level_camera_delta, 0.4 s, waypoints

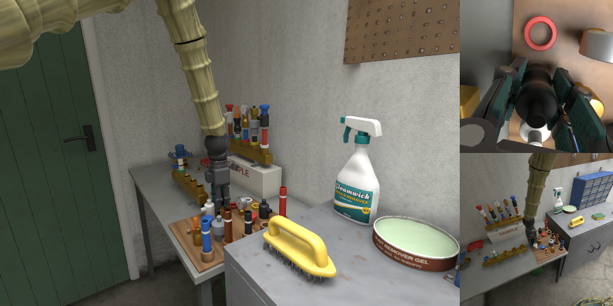R -50 415 773, 0 100 0, 37 0 -93, 33. Camera 449, -1 28 96, 100 4 0

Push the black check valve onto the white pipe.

R500493500500500500467
